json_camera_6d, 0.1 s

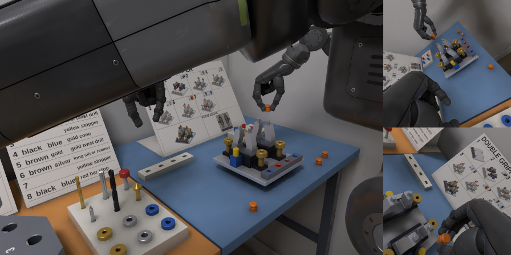R 227 -63 828, 5 93 36, -92 -10 39, 9, tips 15 33 124, 23 58 126, 5 57 125, -10 42 57, -22 42 51. L -88 -19 553, 4 93 35, -73 27 -63, 14, tips 15 -26 124, 15 -67 126, 6 -43 74, -10 -40 66, -21 -39 59. Base. Camera 425, -4 -93 -36
{"right": {"position": [0.227, -0.063, 0.828], "rotation": [-0.399, 0.350, -0.847, -0.915, -0.098, 0.391], "gripper": 0.009, "thumb": [0.015, 0.033, 0.124], "index": [0.023, 0.058, 0.126], "middle": [0.005, 0.057, 0.125], "ring": [-0.010, 0.042, 0.057], "little": [-0.022, 0.042, 0.051]}, "left": {"position": [-0.088, -0.019, 0.553], "rotation": [0.680, 0.234, -0.694, -0.732, 0.268, -0.627], "gripper": 0.014, "thumb": [0.015, -0.026, 0.124], "index": [0.015, -0.067, 0.126], "middle": [0.006, -0.043, 0.074], "ring": [-0.010, -0.040, 0.066], "little": [-0.021, -0.039, 0.059]}, "base": [0.000, 0.000, 0.000]}

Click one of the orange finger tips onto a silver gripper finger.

{"right": {"position": [0.202, -0.058, 0.819], "rotation": [-0.216, 0.358, -0.909, -0.975, -0.031, 0.219], "gripper": 0.000, "thumb": [0.017, 0.054, 0.116], "index": [0.021, 0.046, 0.121], "middle": [0.006, 0.048, 0.120], "ring": [-0.010, 0.042, 0.057], "little": [-0.021, 0.041, 0.052]}, "left": {"position": [-0.088, -0.019, 0.553], "rotation": [0.681, 0.234, -0.695, -0.732, 0.269, -0.626], "gripper": 0.014, "thumb": [0.015, -0.026, 0.124], "index": [0.014, -0.066, 0.126], "middle": [0.006, -0.043, 0.074], "ring": [-0.010, -0.040, 0.066], "little": [-0.021, -0.039, 0.059]}, "base": [0.000, 0.000, 0.000]}
